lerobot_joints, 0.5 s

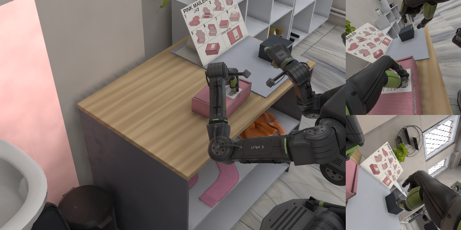R joints 40 0 -43 130 -54 -111 9, 460 -145 173, 51 -54 -67, 74 -11 66, 25, tips 15 19 124, 15 74 125, 7 44 74, -10 41 66, -21 39 59. L joints 63 25 -43 91 82 -79 -8, 504 24 83, -11 -22 -97, -45 88 -15, 0, tips 15 -41 125, 24 -51 126, 7 -52 125, -10 -40 66, -22 -39 59. Torso joints 250. Base. Camera -291 1198 1175, 53 -54 -66, -72 -69 -1
{"right_j1.pos": 40.3, "right_j2.pos": -0.4, "right_j3.pos": -43.2, "right_j4.pos": 129.5, "right_j5.pos": -54.2, "right_j6.pos": -111.4, "right_j7.pos": 9.1, "right_grip.pos": 26, "right_thumb_x.pos": 15.0, "right_thumb_y.pos": 19.3, "right_thumb_z.pos": 124.1, "right_index_x.pos": 15.2, "right_index_y.pos": 74.0, "right_index_z.pos": 125.1, "right_middle_x.pos": 6.7, "right_middle_y.pos": 43.7, "right_middle_z.pos": 74.1, "right_ring_x.pos": -10.0, "right_ring_y.pos": 40.5, "right_ring_z.pos": 65.9, "right_little_x.pos": -21.4, "right_little_y.pos": 39.0, "right_little_z.pos": 59.4, "left_j1.pos": 62.9, "left_j2.pos": 25.0, "left_j3.pos": -43.1, "left_j4.pos": 91.4, "left_j5.pos": 81.9, "left_j6.pos": -79.2, "left_j7.pos": -8.3, "left_grip.pos": 0, "left_thumb_x.pos": 15.4, "left_thumb_y.pos": -40.9, "left_thumb_z.pos": 124.6, "left_index_x.pos": 23.7, "left_index_y.pos": -51.1, "left_index_z.pos": 126.0, "left_middle_x.pos": 6.7, "left_middle_y.pos": -52.2, "left_middle_z.pos": 125.0, "left_ring_x.pos": -9.6, "left_ring_y.pos": -40.1, "left_ring_z.pos": 66.0, "left_little_x.pos": -21.6, "left_little_y.pos": -39.4, "left_little_z.pos": 59.2, "t1.pos": 249.9, "forward.pos": 0.0, "left.pos": 0.0, "turn_left.pos": 0.0}

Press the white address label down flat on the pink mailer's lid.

{"right_j1.pos": 40.4, "right_j2.pos": -0.5, "right_j3.pos": -43.2, "right_j4.pos": 129.4, "right_j5.pos": -54.2, "right_j6.pos": -111.4, "right_j7.pos": 9.1, "right_grip.pos": 26, "right_thumb_x.pos": 15.6, "right_thumb_y.pos": 18.8, "right_thumb_z.pos": 123.9, "right_index_x.pos": 15.2, "right_index_y.pos": 74.0, "right_index_z.pos": 125.1, "right_middle_x.pos": 6.6, "right_middle_y.pos": 43.7, "right_middle_z.pos": 73.5, "right_ring_x.pos": -10.2, "right_ring_y.pos": 40.7, "right_ring_z.pos": 65.4, "right_little_x.pos": -20.7, "right_little_y.pos": 39.0, "right_little_z.pos": 58.7, "left_j1.pos": 62.0, "left_j2.pos": 25.2, "left_j3.pos": -43.5, "left_j4.pos": 91.2, "left_j5.pos": 81.7, "left_j6.pos": -79.2, "left_j7.pos": -8.6, "left_grip.pos": 0, "left_thumb_x.pos": 20.0, "left_thumb_y.pos": -77.3, "left_thumb_z.pos": 103.5, "left_index_x.pos": 18.5, "left_index_y.pos": -31.9, "left_index_z.pos": 115.4, "left_middle_x.pos": 4.7, "left_middle_y.pos": -33.7, "left_middle_z.pos": 114.3, "left_ring_x.pos": -9.5, "left_ring_y.pos": -40.0, "left_ring_z.pos": 60.9, "left_little_x.pos": -20.4, "left_little_y.pos": -39.4, "left_little_z.pos": 55.9, "t1.pos": 249.4, "forward.pos": -0.2, "left.pos": 0.1, "turn_left.pos": 0.0}
